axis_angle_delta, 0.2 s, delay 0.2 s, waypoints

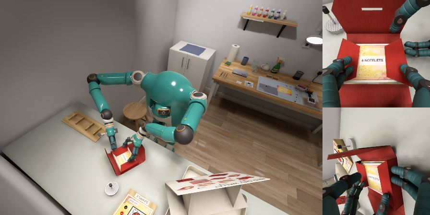R 496 -130 55, 45 57 -69, -42 -54 -73, 59, tips 0 -39 138, 12 37 138, -12 38 138. L 467 -49 45, 59 -30 -75, -48 -88 -3, 102, tips 0 60 145, 12 -60 147, -12 -58 148. Base. Camera 857 366 981, -66 -32 -68, -50 86 7

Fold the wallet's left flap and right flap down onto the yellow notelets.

right position: 0.1 -0.1 -0.1; gripper: 5.9; thumb: 0.0 0.0 -0.1; index: 0.0 0.0 0.0; middle: 0.0 0.0 0.0
left position: 0.1 0.1 -0.9; rotation: 0.98 -0.16 0.10 2.1; gripper: 10.3; thumb: 0.0 0.1 0.1; index: 0.0 0.0 0.0; middle: 0.0 -0.1 0.0
base: 0.0 0.0 0.0
